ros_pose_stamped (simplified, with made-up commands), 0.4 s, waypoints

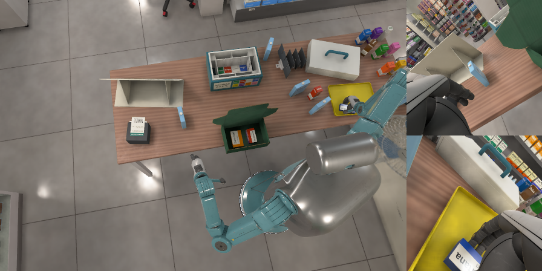R 209 -590 801, -1 0 -100, 68 -73 0, 37, tips 16 19 124, 22 71 126, 4 70 126. L 418 361 981, 8 -3 -100, -96 26 -8, 96, tips 15 12 123, 21 -106 124, 4 -106 125. Base. Camera 221 487 2278, 23 -18 -96, -60 -80 0
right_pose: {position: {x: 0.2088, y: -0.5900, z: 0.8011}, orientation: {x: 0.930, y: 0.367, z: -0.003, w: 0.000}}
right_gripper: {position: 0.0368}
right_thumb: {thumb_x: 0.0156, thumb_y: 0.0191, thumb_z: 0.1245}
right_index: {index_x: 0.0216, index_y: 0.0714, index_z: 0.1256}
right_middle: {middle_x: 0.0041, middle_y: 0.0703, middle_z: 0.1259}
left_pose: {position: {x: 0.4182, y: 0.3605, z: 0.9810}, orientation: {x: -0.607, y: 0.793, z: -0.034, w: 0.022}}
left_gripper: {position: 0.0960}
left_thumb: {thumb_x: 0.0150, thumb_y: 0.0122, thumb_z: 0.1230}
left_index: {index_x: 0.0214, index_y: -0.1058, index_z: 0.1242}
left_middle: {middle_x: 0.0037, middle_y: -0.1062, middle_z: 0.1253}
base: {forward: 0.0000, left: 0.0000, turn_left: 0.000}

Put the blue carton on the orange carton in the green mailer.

right_pose: {position: {x: 0.2088, y: -0.5900, z: 0.8764}, orientation: {x: 0.930, y: 0.367, z: -0.003, w: 0.000}}
right_gripper: {position: 0.0222}
right_thumb: {thumb_x: 0.0164, thumb_y: 0.0314, thumb_z: 0.1226}
right_index: {index_x: 0.0213, index_y: 0.0645, index_z: 0.1244}
right_middle: {middle_x: 0.0041, middle_y: 0.0659, middle_z: 0.1243}
left_pose: {position: {x: 0.4183, y: 0.3607, z: 0.9808}, orientation: {x: -0.607, y: 0.793, z: -0.034, w: 0.022}}
left_thumb: {thumb_x: 0.0150, thumb_y: 0.0122, thumb_z: 0.1231}
left_index: {index_x: 0.0211, index_y: -0.1053, index_z: 0.1244}
left_middle: {middle_x: 0.0037, middle_y: -0.1064, middle_z: 0.1253}
base: {forward: 0.0000, left: 0.0002, turn_left: 0.000}
